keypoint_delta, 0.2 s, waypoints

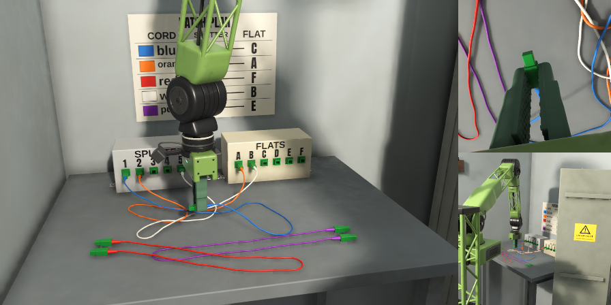R -65 390 774, 0 100 0, -31 0 95, 11. Base. Camera 444, 0 32 95, 100 1 0

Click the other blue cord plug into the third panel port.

R533495537490500509508500491 B500500500
